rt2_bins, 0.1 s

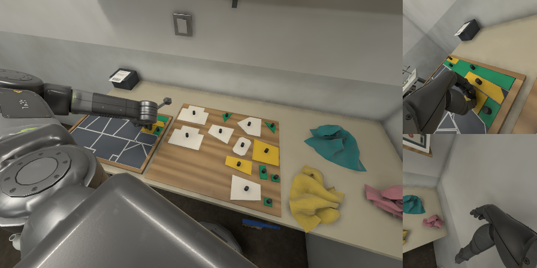R 348 -464 623, 0 0 -100, 87 -50 0, 96, tips 15 -12 123, 21 106 124, 4 106 125, -13 107 122, -28 104 102. L 324 525 29, 4 6 -100, -19 -98 -6, 9, tips 15 -33 124, 24 -58 126, 5 -57 125, -10 -43 56, -22 -42 51. Base. Head 33 52. Camera 54 41 601, 51 34 -79, 55 -84 0

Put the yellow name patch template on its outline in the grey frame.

0 128 128 128 128 128 128 0 128 128 128 128 128 128 128 128 128 128 128 128 128 128 128 129 127 133 128 128 126 181 128 132 128 128 124 128 128 124 128 128 129 130 128 128 129 128 128 128 128 128
